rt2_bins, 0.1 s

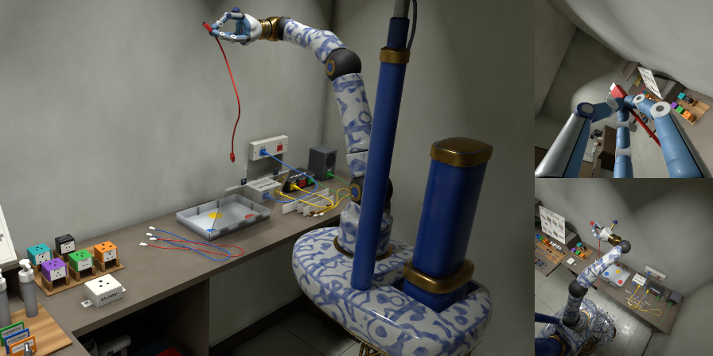R 561 159 1448, 8 100 -3, 5 -4 -100, 0, tips 0 -8 146, 9 3 146, -6 2 147. Base. Camera -638 966 1556, 71 -61 -36, -64 -77 5

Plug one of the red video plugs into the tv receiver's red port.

0 130 110 129 128 127 116 254 128 128 128 128 128 128 127 129 128 128 128 128
